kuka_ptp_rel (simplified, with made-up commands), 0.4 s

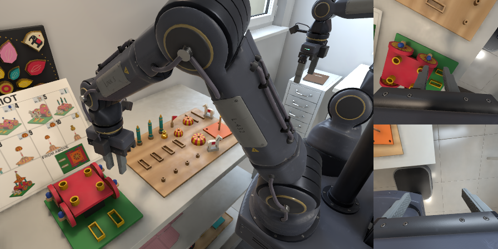R joints -5 -20 -10 121 -24 78 0, 251 -319 263, 0 0 -100, 0 -100 0, 110. L joints 23 21 5 99 -25 56 -73, 432 378 139, 0 0 -100, -93 -37 -1, 30. Torso joints 486. Base. Camera -23 580 600, 57 -59 -57, -71 -71 3

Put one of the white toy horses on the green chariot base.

L: PTP_REL {A1 -15.67, A2 -0.12, A3 -4.37, A4 8.98, A5 -1.00, A6 -4.38, A7 48.63}
